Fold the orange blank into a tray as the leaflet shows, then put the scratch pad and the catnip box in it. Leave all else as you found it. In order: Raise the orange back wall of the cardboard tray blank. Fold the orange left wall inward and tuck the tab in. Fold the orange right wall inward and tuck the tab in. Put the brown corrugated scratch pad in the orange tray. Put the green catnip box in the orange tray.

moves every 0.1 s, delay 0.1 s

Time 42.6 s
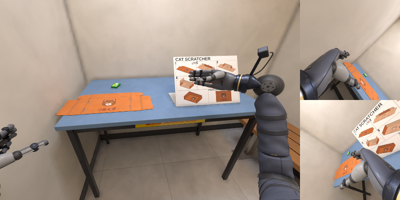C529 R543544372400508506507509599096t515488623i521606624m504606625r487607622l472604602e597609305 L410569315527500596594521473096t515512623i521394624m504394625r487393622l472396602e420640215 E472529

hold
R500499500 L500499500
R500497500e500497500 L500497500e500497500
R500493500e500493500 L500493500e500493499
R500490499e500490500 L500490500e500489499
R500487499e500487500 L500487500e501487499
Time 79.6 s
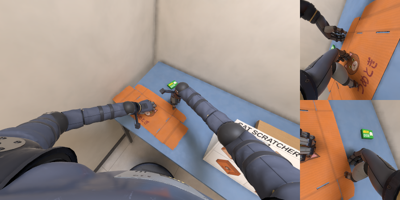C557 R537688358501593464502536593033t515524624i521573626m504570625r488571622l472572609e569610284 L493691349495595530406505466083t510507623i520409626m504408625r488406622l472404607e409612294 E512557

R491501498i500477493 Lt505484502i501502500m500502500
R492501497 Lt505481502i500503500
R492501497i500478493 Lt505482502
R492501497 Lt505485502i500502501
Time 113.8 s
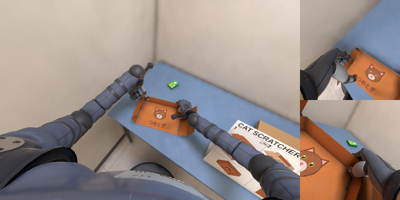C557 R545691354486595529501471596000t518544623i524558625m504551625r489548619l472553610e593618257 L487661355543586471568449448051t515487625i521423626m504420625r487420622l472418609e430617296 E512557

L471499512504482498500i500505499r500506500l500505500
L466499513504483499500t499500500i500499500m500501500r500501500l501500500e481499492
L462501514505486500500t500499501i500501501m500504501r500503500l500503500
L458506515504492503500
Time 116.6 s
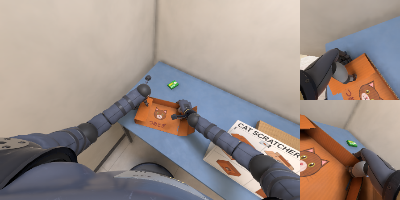C557 R545691354486595529500471596000t518543623i523557624m504551625r488548619l472553610e593618257 L486680354533594503590469468046t515485624i521424626m504424625r487424621l472422609e436625287 E512557

L500516500505500512500t500492499i500505499m500502499r500506500l500506500
L499512500504500511500t500491499i500504499
L498510500504500510500i500502499
L498510500504500510500
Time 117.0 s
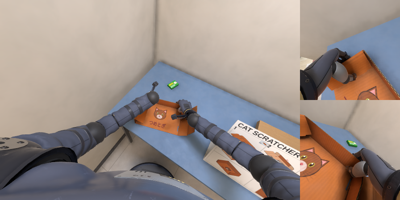C557 R545691354486595529500471596000t518543623i523557624m504551625r488548619l472553610e593618257 L486687354516598510594488467039t515482624i521428625m504427625r487429621l472427609e443625288 E512557

L497509501503500510500t500496500i500503500m500501500r500502500l500502500
Ri496481490m501486491r501494497 L496506501503500510500t500496500e510496505
L496503501502500507500t500495500m500502500r500502500l500502500
L497502500501500503500t500495500i500502500m500502500r500502500l500502500
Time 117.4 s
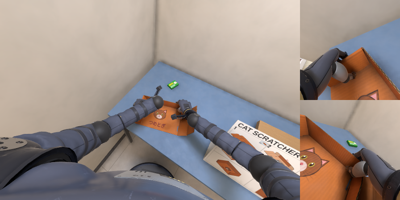C557 R545691354486595529500471596000t518543623i523557624m504551625r488547619l472553610e593618257 L485690354502599514594503466034t515478624i521431625m504428624r487431621l472429609e448624289 E512557

Lt500495500i500502500m500502501r500503500l500503500
Li500502500m500502501
L498501500500499501500t500495499i500502500m500503500r500503500l500503500
hold
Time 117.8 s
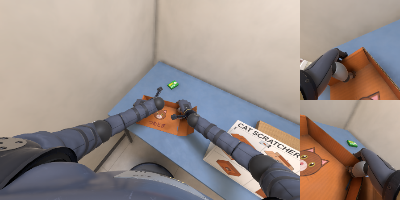C557 R545691354486595529500471596000t517543623i522557624m504551625r488547619l472553610e593618257 L485690355499599515594506466030t516476624i521433625m504430625r487434621l472432609e449624289 E512557

L498502501499500498500t499495499r500501500
L497501501498500495500t499494499i500501500
L496501501498500494500t499493499i500502500r500501500
L496501501498500494500t500490498i500504499m500502499l500502500
